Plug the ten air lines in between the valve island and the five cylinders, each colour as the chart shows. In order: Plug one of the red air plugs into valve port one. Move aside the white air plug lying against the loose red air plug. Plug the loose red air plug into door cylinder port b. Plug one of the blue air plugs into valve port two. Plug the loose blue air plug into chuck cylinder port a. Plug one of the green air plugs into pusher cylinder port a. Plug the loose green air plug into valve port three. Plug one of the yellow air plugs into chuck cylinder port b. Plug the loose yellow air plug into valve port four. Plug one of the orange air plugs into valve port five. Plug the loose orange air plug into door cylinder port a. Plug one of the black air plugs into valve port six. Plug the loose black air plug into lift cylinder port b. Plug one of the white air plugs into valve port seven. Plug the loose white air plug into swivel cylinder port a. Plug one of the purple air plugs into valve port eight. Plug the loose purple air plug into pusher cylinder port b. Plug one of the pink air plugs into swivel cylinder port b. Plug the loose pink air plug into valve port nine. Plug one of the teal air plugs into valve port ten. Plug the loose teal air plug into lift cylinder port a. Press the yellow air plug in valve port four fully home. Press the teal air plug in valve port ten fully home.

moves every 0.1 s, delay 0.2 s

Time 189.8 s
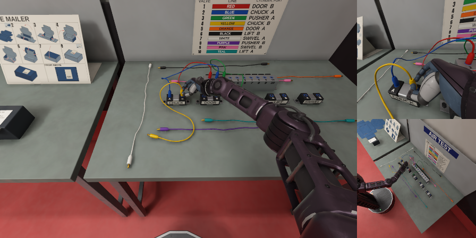C550 R504623387425566501500498600004t517525591i516546592m506538553r492536547l482536542e562581304 E500550

hold
R496507499
R496504499498500499500
R496501499
R496498499498500499500
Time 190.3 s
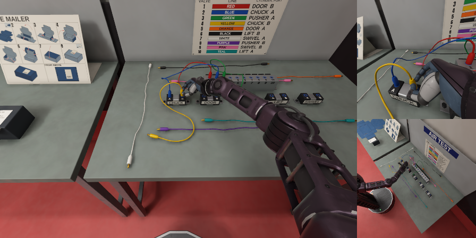C550 R504623387425567500500499600004t517525592i516546592m506538553r492536547l482536542e562581304 E500550

R496497499
hold
hold
Rt501518490i504483487
Rt500507497i501493497
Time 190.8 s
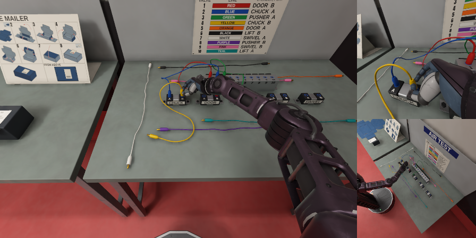C550 R503622386426567499500502600004t516526592i516546592m506538553r492536547l482536542e562580303 E500550

Rt500499500i500501500
Rt500496500i499503500
Rt501494500i500505500
Rt500490501i499513499m500499504r500500503l500499503
Rt499496499i499511499m500500505r500499503l500499502
Rt498501499i499506499m500500505r500498506l500499504
Rt499504499m500500505l501497503
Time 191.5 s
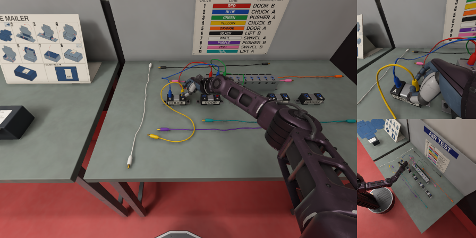C550 R503622386426567499499501600016t516517592i515555592m506537555r492536549l482535544e563579303 E500550

R499498499499500500500t499503499m500499504r500500503l501498503
R499497499498500500500m500499503r500500502l500499503
hold
R499499500499500499500l500500501
Rr500500501l500500501
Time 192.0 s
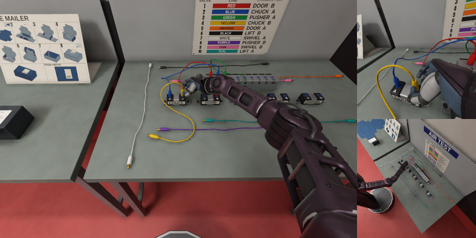C550 R503621386426567498499503600014t514521590i514558591m506536561r492534554l482532549e562579304 E500550

R498499499
hold
hold
hold
hold
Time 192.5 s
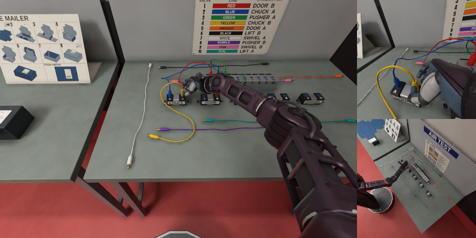C550 R503621386426568497500504600014t514521590i514558591m506536562r492534555l482532550e562578304 E500550

R498500498t500505500i500495500
hold
Ri501495500
Ri501495500
Rt500496500i501495500
Rt500496500i500495500
Ri500495500
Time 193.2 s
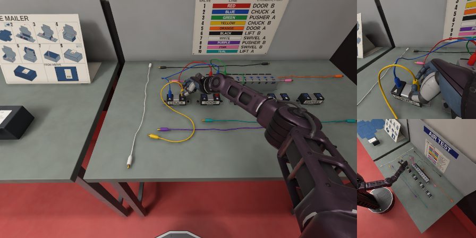C550 R503621386426568497499504600006t514525590i515551592m506536562r492534555l482532550e562578304 E500550

R499499499i500495500
Rt500502500i500498499
Rt501510497i502493495m500500499r500500498l501501499
Rt502517492i503487489m500500497l501500498
Rt501513494i502489492r500500497l501500498
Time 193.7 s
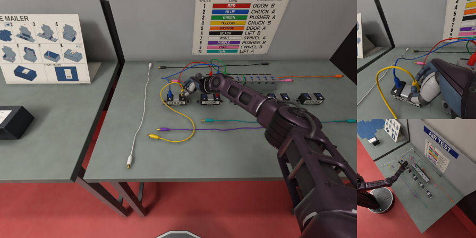C550 R503621386426568497499504600006t514523590i516546592m506536562r492534555l482532550e562578304 E500550

Rt501514494i502487492m500500497l501500498
R500499500i502486491m500500497r500500498l501500498
R502500500t502514493r500500498l500500498
Ri503485490m500500497r500500498l500500498
Rt501515491i503485489r499500498l500500498
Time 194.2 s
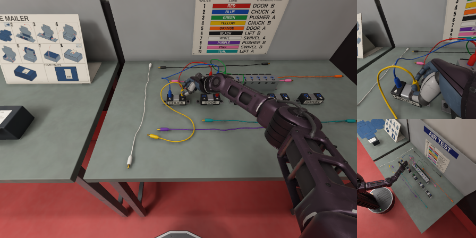C550 R503621386426568497499504600004t514525591i516547592m506536558r492534552l483533547e562578304 E500550

Ri503484489m500500498r499500498
Rt501517490i503483488m500501498r500500498l500501498
Rt502519489i504482486r500501498
R499501499t502522486i505479483
R499503499m500501499l500501499
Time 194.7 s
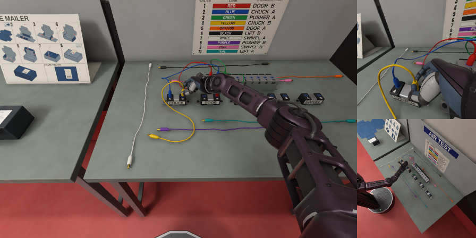C550 R503621386426568497500504600004t515525591i516546592m506537553r492534548l482534544e562579304 E500550

R499506498501500500500t502522485r500501499
R499509498
R499511498502500500500
R498512498502499500500
R498512498503499499500
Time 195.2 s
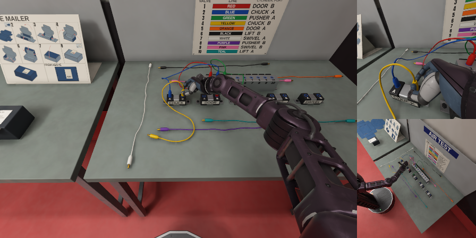C550 R504622387426567499500501600004t518526591i516546592m506538552r492535547l482535543e562580304 E500550

R498512497503500499500
hold
hold
hold
Rt497521486r500501500
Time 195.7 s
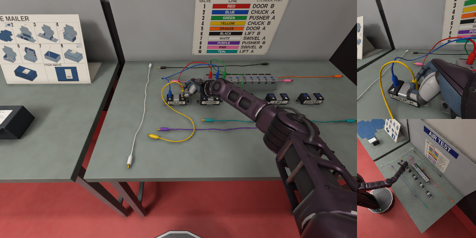C550 R503624387426567502500496600004t519526591i516547592m506538552r492536547l482535543e562582303 E500550

R499507498
R499505498498499499500
R499502498497499499500
R499499498497500500500t496521485
R499498498498500500500
hold
R499498498
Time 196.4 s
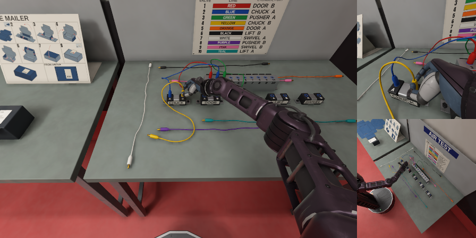C550 R503623386426567500499500600004t519526591i515547592m506538552r492536547l482535543e563581303 E500550

Ri505478482
hold
R499499499
Rt499517490i504482486
Rt499506497i501493496
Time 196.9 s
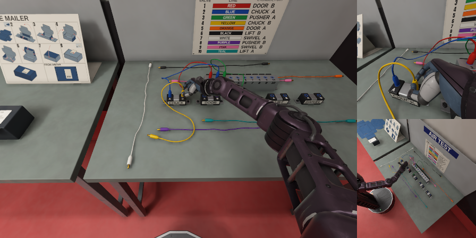C550 R503623386426568500499500600004t517526591i516547593m506538552r492536547l482535543e563581303 E500550

Rt500499500i500501500
Rt501497500i500503500
Rt501495500i500505500
Rt498490499i498513498m500499504r500498502l500500502
Rt497494499i498510499m500498506r500498505l500499502
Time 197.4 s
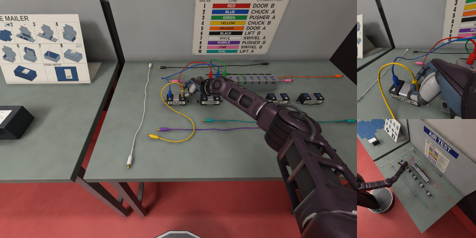C550 R503623386426568500499500600007t517524591i515549593m506538552r492536547l482535543e563581303 E500550

Rt497499499i499506499m500499507r500498505l500498505
R500498499m500500505r500500502l500499503
R503494499t499502500i500499500m500500504r500500502l500500502
R507488499l500500501
R512480498500500499500t500501500l500500501
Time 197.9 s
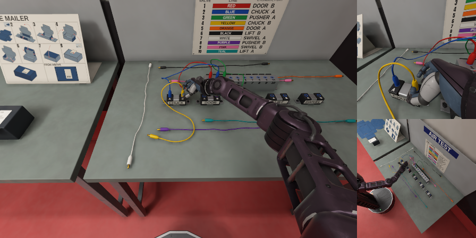C550 R504623386426568499499500600017t514519590i514559591m506536560r492534552l482533547e563581303 E500550

R513471497500500498500r500500502l500500501e518478501
R508459496500499496500l501500501e518465502
R501450494500499493500r500500502l501500502e515458503
R496446493500499491500e510457503
R495447493500499490500e506458501
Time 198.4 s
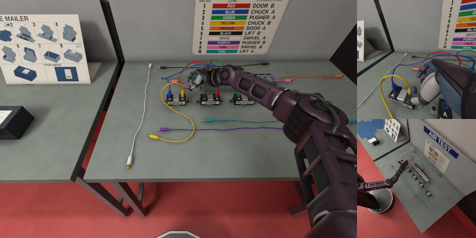C550 R508607385430571499499500600015t514520590i514559592m506536562r492534555l482533549e571568303 E500550

R495453494500499492500
R496463495500499494500
R497479496500500496500
hold
hold
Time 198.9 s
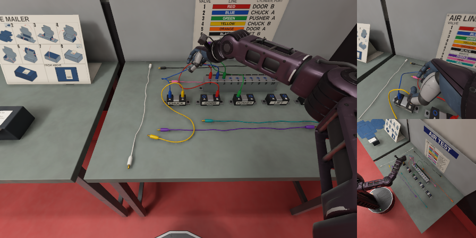C550 R507588383439579499498500600015t514520590i514559592m506536562r492534555l482533550e572553304 E500550

hold
R493504489500500499500
R486508477500502498500
R479513464500503497500
R476516458500504496500
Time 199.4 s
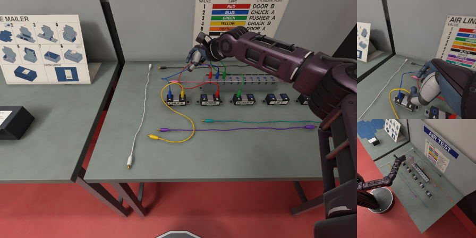C550 R505589379441580499499500600015t514520590i514559592m506536562r492534556l482533550e574552303 E500550

R474519454499504495500e503496498
R474519455499505495500
R474521456499505495500
R476524459499505496500
R478528463499504496500
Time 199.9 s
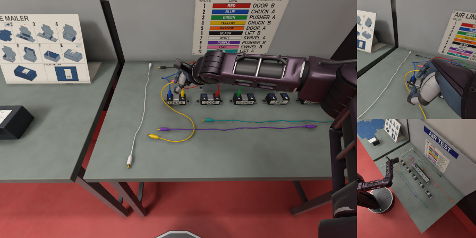C550 R494597359447585504507500600015t514520590i514559592m506536562r492534556l482533550e575551302 E500550

R481531467499504496500
R483534472499504496500e482521507
R485536475500503496500e482521506
R486538477500503497500e481523505
R487537478500503497500
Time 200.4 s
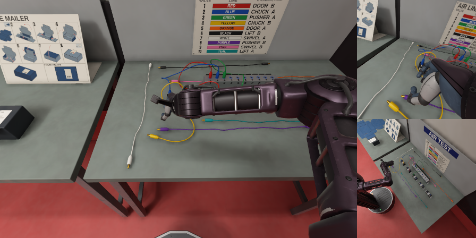C550 R485613343453588507514500599015t514520590i514559592m506536562r492534556l482533550e568561306 E500550

R490528483500503497500
R493520488
R496510493
hold
hold
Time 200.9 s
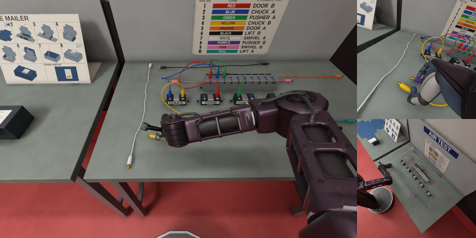C550 R481626336457590508518500598015t514520590i514559592m506536562r492534556l482533550e562570306 E500550

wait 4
R496506500
R493512501
R490518501
R490519502e487509501
R491517501e489509500
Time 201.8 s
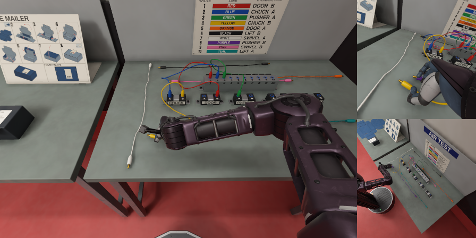C550 R480628336457590508518500598015t514520590i514559592m506536562r492534556l482533550e560572307 E500550

R494513501
R496509499
R498506499
hold
Ri500501500
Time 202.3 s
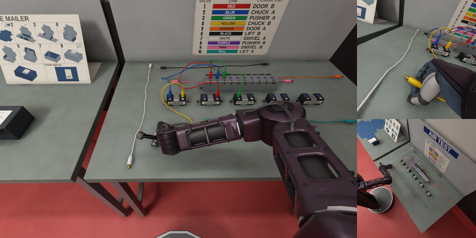C550 R476636337457590508518499598015t514520590i514558591m506536562r492534556l482533550e556577306 E500550

hold
Rt500505500i500496500
hold
hold
Ri501495500
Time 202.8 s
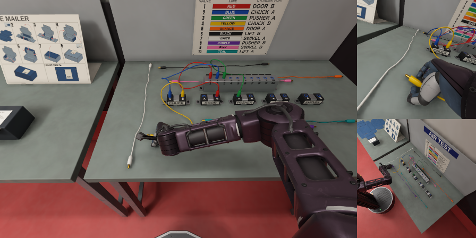C550 R476637337457590508518500598012t515522590i514556591m506536562r492534556l482533550e556577306 E500550

Rt500502500
Rt500498500i501496500
Rt499497500i500495500
hold
Rt500499501i500499500
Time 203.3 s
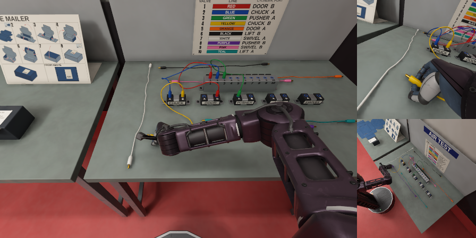C550 R477637337457590508518500598006t515524590i516550591m506536562r492534556l482533550e556577306 E500550

Rt501506499i501497498m500500499r500500499l500500499
Rt501511496i502492495m500500498r500500497l500500498
Rt501514494i502488492m500500497
Rt500508497i501492496m500500497l501500498
Rt500503499i500496498m500500497r500500498l501500498
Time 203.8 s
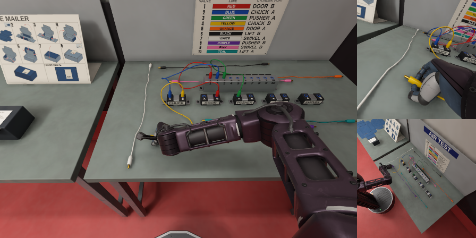C550 R477637337457590508518500598003t515526589i516547591m506536561r492534554l482533549e556577306 E500550

Rm500500497r500500498
R499500499r500500498l500500498
Ri500495497m500500497r499500498l500500498
R499499499
R499495499m500500498r500500498l500500498
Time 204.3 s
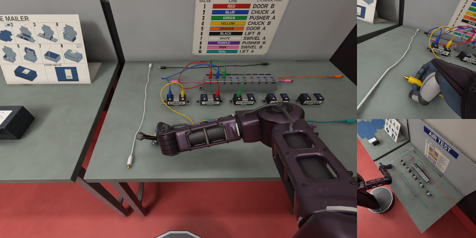C550 R477637337457590508518500598003t515526589i516548591m506536556r492534550l483533545e556577306 E500550

R500489500500500499500
R504474505504496497500m500501499r500501498l500501499
R509460509508493495500e512467505
R514450512510490493500
R516447514511488492500
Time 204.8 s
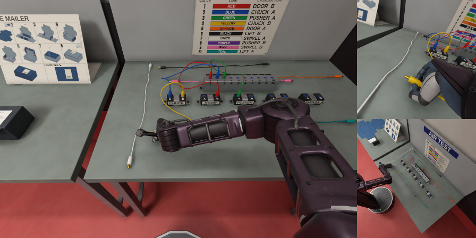C550 R479628339459591511513494599004t515526590i515548591m506537553r492534548l482534544e558570307 E500550

R516447515512488491500m500501499r500501499l500501499e519457498
R516447515512488491500e520458494
R514448514512488491500e519460492
R513451513513487491500r500501500e518464490
R508458510513487491500e512469491
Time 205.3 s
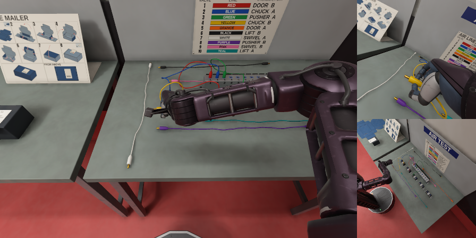C550 R487601347469593522491474596004t515526590i515548591m506538552r492535547l482535543e568549306 E500550

R502468508513487491500e508478493
R495478505513487491500e500486497
R490487503513488491500
R486494501513488491500
R484499499512488491500
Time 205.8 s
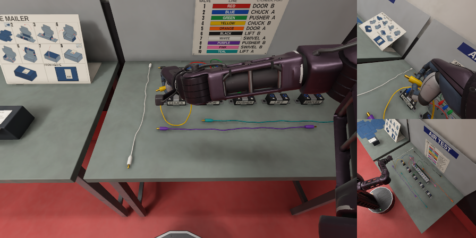C550 R488587351477590537465457584004t515526590i515548591m506538552r492536547l482535543e570539303 E500550

R485500499511489492500
R488500499509491494500
R493500499505495497500
R497500499502498499500
hold
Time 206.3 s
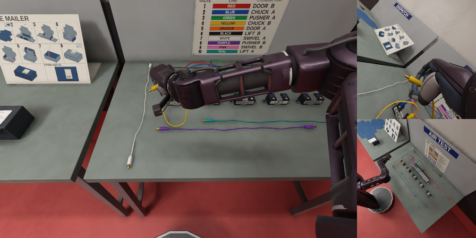C550 R482587352481586548447450569004t515526590i515548591m506538552r492536547l482535543e567540305 E500550

hold
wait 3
B501497500
B505492500
R500500499 B509484500
B513476500
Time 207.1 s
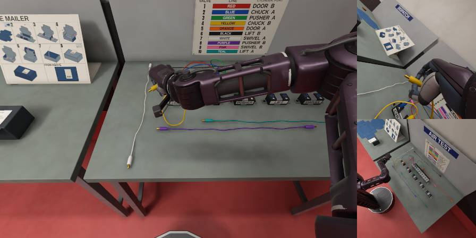C550 R483587352481586548447450569004t515526590i515548591m506538552r492536547l482535543e569540305 E500550

B517467501
B521460501
B524455501
B527450501
B529445501
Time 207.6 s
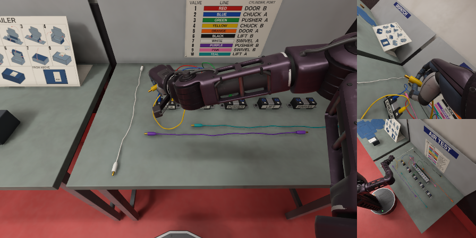C550 R483587352481586548447450569004t515526590i515548591m506538552r492536547l482535543e570540306 E500550

B531441501
B533438501
B534436501
B534436501
B533437501
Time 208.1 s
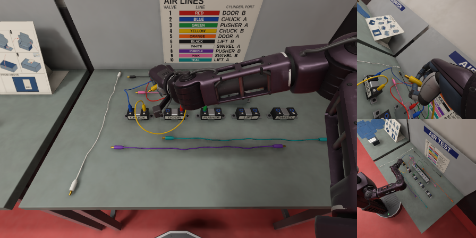C550 R482587352481586548447450569004t515526590i515548591m506538552r492536547l482535543e571540307 E500550

B532439501
B531441501
B530444501
B528449501
B525454501
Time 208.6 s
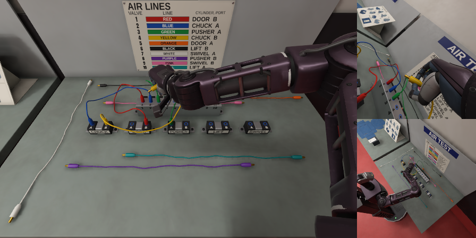C550 R482587352481586548447450569004t515526590i515548591m506538552r492536547l482535543e570540306 E500550

B522459501
B518466500
B514473500
B510481500
B505489500
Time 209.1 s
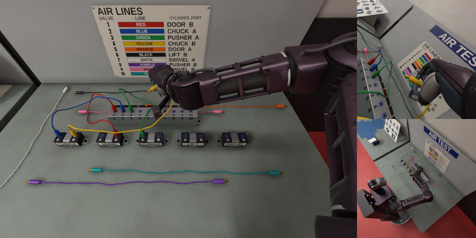C550 R482587352481586548447450569004t515526590i515548591m506538552r492536547l482535543e567540305 E500550

hold
hold
hold
hold
hold
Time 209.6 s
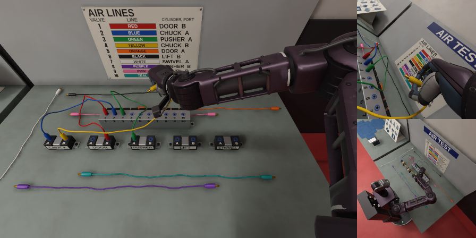C550 R482587352481586548447450569004t515526590i515548591m506538552r492536547l482535543e567540305 E500550

hold
hold
hold
hold
hold
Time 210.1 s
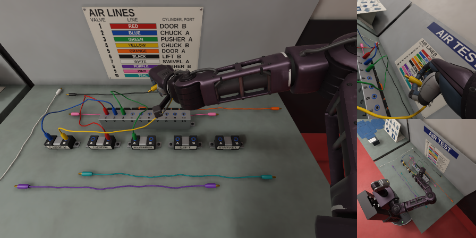C550 R482587352481586548447450569004t515526590i515548591m506538552r492536547l482535543e567540305 E500550

hold
R495500499503497498500
R490500499507493495500
R485500498510490492500
R482500498512488491500
R481500499514487491500
R481501499514486491500
